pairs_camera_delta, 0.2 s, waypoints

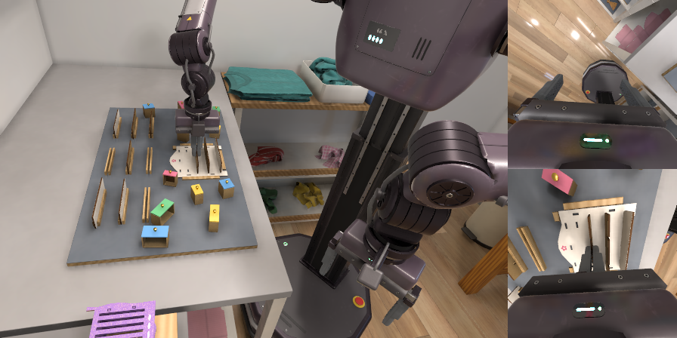R -161 -50 865, -14 77 62, 97 -3 25, 2. L 172 205 517, -14 77 62, -73 -50 47, 110. Base. Camera 564, 14 -78 -62

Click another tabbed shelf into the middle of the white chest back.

R: position x=-1 y=+1 z=+1 rotation rx=+0.0 ry=+0.1 rz=-0.1 grip=+11 | L: position x=-1 y=-1 z=+0 rotation rx=+0.0 ry=+0.0 rz=+0.0 | base forward=+0 left=+0 turn_left=+0.0
